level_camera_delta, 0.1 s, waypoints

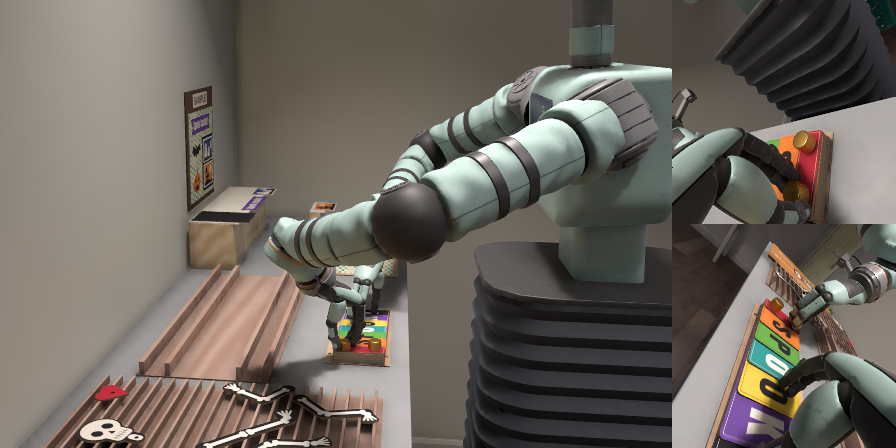R 65 489 1261, -4 100 -6, -48 -7 -88, 60, tips 13 4 105, 20 76 105, 5 76 105. L 25 475 1102, 0 100 1, -75 1 -66, 16, tips 13 -21 105, 20 -49 105, 5 -49 105. Base. Camera 505, 1 25 97, 100 -2 0

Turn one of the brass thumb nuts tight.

R501509501501500499504t500498499i500500500m501502501 L498504498499506500484t503471489i497513494m499514493 B500500500
